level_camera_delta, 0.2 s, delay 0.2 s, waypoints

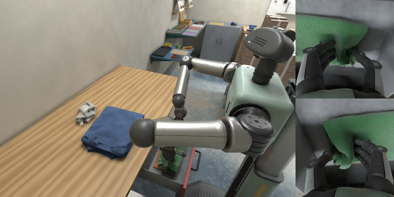R 216 870 804, -2 100 -4, -37 -5 -93, 48, tips 0 -32 144, 23 33 146, 0 33 147, -23 35 146. L 144 868 622, 2 100 3, -39 4 -92, 43, tips 0 29 145, 23 -32 146, 0 -31 146, -23 -33 146. Base. Camera 1635, 2 55 83, 100 -3 0

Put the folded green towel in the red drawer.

R502502504499500500516t500492501i500512501m500509500r500510501 L500500498500500500511t500505500i500491500m500494500r500492500 B500499500
